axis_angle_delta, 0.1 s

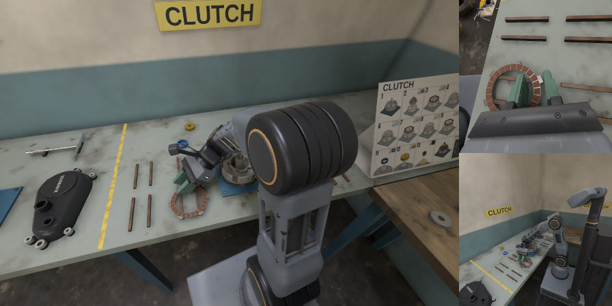R 385 134 28, -7 76 -64, 100 9 0, 30. Base. Head -23 46. Camera 14 135 521, 64 -28 -72, -39 -92 0

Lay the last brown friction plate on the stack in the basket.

position: 0.0 0.0 0.0; gripper: 0.0
base: 0.0 0.0 0.0
